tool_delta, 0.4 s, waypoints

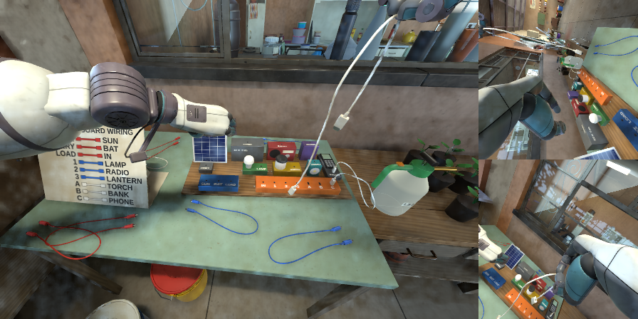R 204 10 288, -6 95 29, -20 -30 93, 0, tips 24 49 134, 28 65 136, 9 56 79. L -53 269 424, 15 69 71, -99 12 8, 11, tips 21 -36 153, 23 -80 155, 9 -54 93. Base. Camera 575, 0 66 75, 100 0 0

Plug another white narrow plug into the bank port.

R500500500500500500501t501506497i501495497m500499500 L500500500t500500500i500500500m500500500 B500500484
